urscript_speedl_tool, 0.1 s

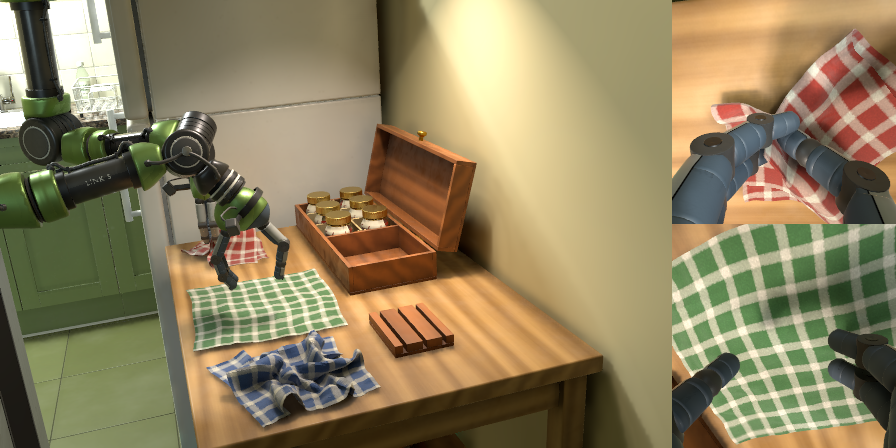R -169 444 1047, 8 100 0, -100 8 -3, 63, tips 0 -41 145, 12 39 147, -12 39 147. L -297 472 1333, 1 100 -6, -11 7 99, 0, tips 0 3 145, 12 2 145, -12 -8 148. Base. Camera 522, -2 33 94, 100 7 0

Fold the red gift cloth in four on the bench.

speedl(in_tool([0.000, 0.000, 0.000, 0.00, 0.00, 0.00]), a=5) # right
rq_move(127) # right
set_thumb([0.000, 0.000, 0.000]) # right
set_index([0.000, 0.000, 0.000]) # right
set_middle([0.000, 0.000, 0.000]) # right
speedl(in_tool([0.002, 0.015, 0.006, 0.00, 0.00, 0.42]), a=5) # left
rq_move(255) # left
set_thumb([0.000, 0.000, 0.000]) # left
set_index([0.000, 0.000, 0.000]) # left
set_middle([0.000, 0.000, 0.000]) # left
set_base([0.000, 0.000, 0.00])
